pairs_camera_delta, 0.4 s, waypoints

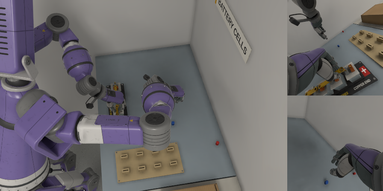R 138 25 1242, 4 58 82, 90 -37 22, 18, tips 15 30 125, 24 63 125, 6 63 125, -10 40 66. L -122 69 1252, 4 58 81, -99 14 -5, 7, tips 14 -32 125, 23 -54 125, 7 -55 126, -10 -43 56. Base. Camera 1179, -4 -58 -82

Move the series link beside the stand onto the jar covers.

R: position x=+0 y=+0 z=+0 grip=+1 thumb thumb_x=+0 thumb_y=+0 thumb_z=+0 index index_x=+0 index_y=+0 index_z=+0 middle middle_x=+0 middle_y=+0 middle_z=+0 ring ring_x=+0 ring_y=+0 ring_z=+0 | L: position x=+4 y=+7 z=+0 rotation rx=+1.0 ry=-0.9 rz=+2.2 grip=-7 thumb thumb_x=+0 thumb_y=-15 thumb_z=-4 index index_x=-1 index_y=+7 index_z=-3 middle middle_x=-1 middle_y=+9 middle_z=-4 ring ring_x=+0 ring_y=+0 ring_z=+0 | base forward=+0 left=+0 turn_left=+0.0
